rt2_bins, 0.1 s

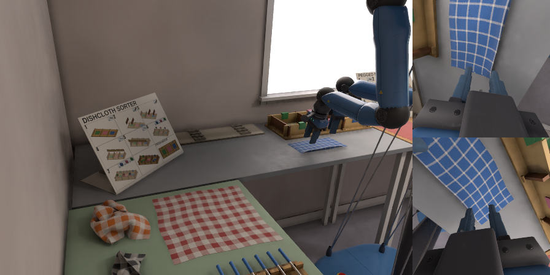R 375 76 88, 17 -1 -99, 89 -44 15, 30. L 351 216 71, 29 0 -96, -96 0 -29, 36. Base. Camera -765 1124 629, 87 -32 -38, -34 -94 0

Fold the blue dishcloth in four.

0 129 130 129 130 130 117 166 129 131 129 128 131 128 149 128 128 128
